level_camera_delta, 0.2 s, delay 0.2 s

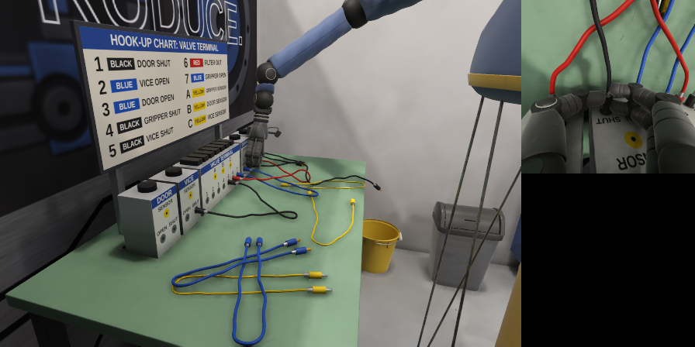R -22 400 1206, -13 97 -21, -24 -24 -94, 5, tips 0 -15 158, 15 11 160, -15 14 160. Base. Camera 1287, 0 33 94, 100 0 0

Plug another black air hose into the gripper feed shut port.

R487500504500500500495t500521486i500481489m500481489 B500500500
